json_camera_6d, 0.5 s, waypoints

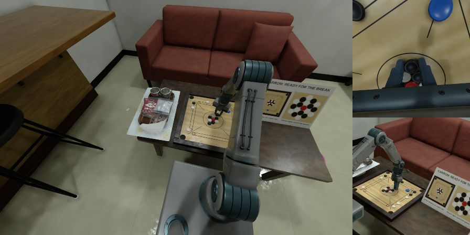R 316 -30 938, 0 58 81, 79 50 -36, 27. Base. Camera 1264, 0 -58 -82
{"arm": {"position": [0.316, -0.030, 0.938], "rotation": [0.617, -0.638, 0.461, 0.787, 0.501, -0.360], "gripper": 0.027}, "base": [0.000, 0.000, 0.000]}

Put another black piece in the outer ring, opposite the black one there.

{"arm": {"position": [0.313, -0.024, 0.942], "rotation": [0.617, -0.640, 0.458, 0.787, 0.503, -0.358], "gripper": 0.038}, "base": [0.000, 0.000, 0.000]}
